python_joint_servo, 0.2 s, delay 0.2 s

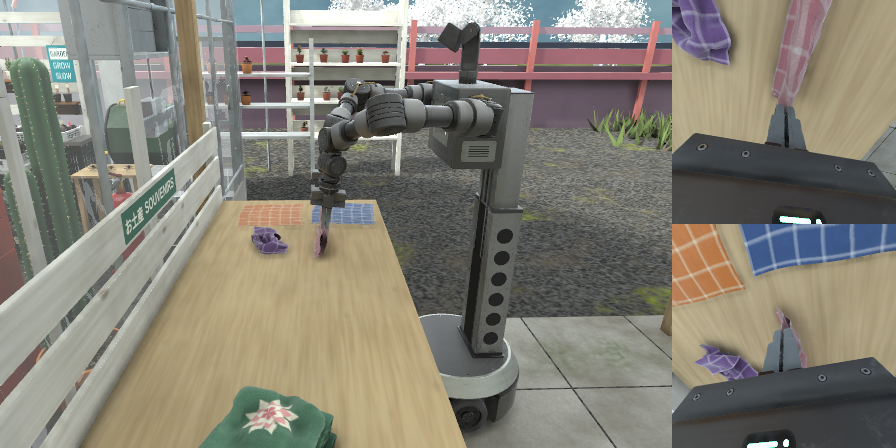R joints 97 -11 -119 69 -63 10 83, 564 37 915, 11 0 -99, -99 1 -11, 2. L joints 99 32 -120 96 -61 0 -117, 566 267 915, 11 -1 -99, -99 1 -11, 2. Torso joints 773. Base. Camera 604 1750 1486, -5 -93 -36, -100 5 0
right.servo_j([1.687, -0.194, -2.070, 1.211, -1.100, 0.179, 1.456])
right.gripper.move(0.002)
left.servo_j([1.729, 0.557, -2.091, 1.674, -1.069, -0.009, -2.045])
left.gripper.move(0.002)
torso.move(0.773)
base.move(0.000, 0.000, 0.000)

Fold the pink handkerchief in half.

right.servo_j([1.686, -0.177, -2.084, 1.482, -1.071, -0.089, 1.677])
right.gripper.move(0.000)
left.servo_j([1.707, 0.635, -2.128, 1.919, -0.991, -0.294, -1.924])
left.gripper.move(0.000)
torso.move(0.771)
